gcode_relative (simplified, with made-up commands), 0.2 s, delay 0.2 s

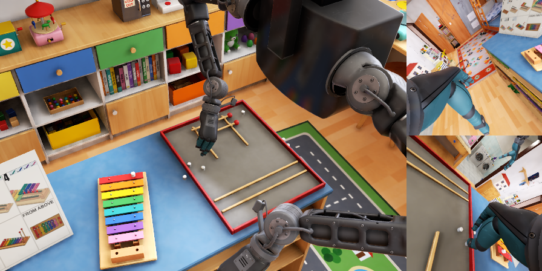R 197 -216 81, 31 -11 -94, 46 89 4, 11, tips 15 29 124, 15 66 126, 7 43 74, -10 40 66. L 429 319 239, 0 0 -100, -100 0 0, 96, tips 15 12 123, 21 -106 124, 4 -106 125, -13 -107 122. Camera 716 664 1171, -36 -61 -71, -86 50 1

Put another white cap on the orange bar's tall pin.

T1 G91 G1 X-47.0 Y6.4 Z-1.7 A0.2 B-0.3 C4.7 S10.5
